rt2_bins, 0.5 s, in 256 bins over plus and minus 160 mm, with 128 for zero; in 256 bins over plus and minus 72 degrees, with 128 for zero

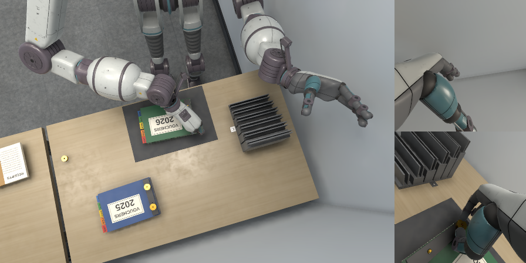R 455 28 46, 2 2 -100, 82 57 3, 8, tips 25 38 133, 27 77 135, 9 55 79. L 574 371 524, 81 -18 56, -23 -97 2, 119, tips 21 14 152, 30 -130 154, 6 -130 154. Base. Camera 703 12 1189, -19 3 -98, 13 99 1

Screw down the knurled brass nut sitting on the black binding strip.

0 127 126 127 128 128 27 255 128 127 128 127 130 129 128 128 128 128 128 128 128 128 128 0 128 128 128 128 128 128 128 128 128 128 128 128
